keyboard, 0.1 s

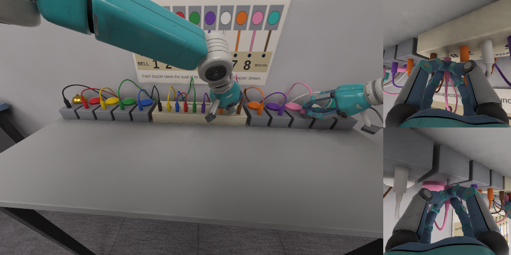R 384 206 401, -36 65 67, -86 -50 3, 4, tips 0 -2 119, 7 0 121, 0 15 121, -14 0 121. L 127 203 418, 39 74 55, -88 48 -3, 6, tips 0 4 121, 5 0 120, 0 -15 121, -15 0 121. Base. Head 0 35. Camera 279, 0 57 82, 100 0 0

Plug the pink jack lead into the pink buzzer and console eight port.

R> f5 s1 x4 thumb 0 2 -2 index -3 0 -4 middle 0 -3 -3 ring 3 0 -3 L> f5 x6 thumb 0 -2 -2 index -3 0 -3 middle 0 3 -3 ring 3 1 -4
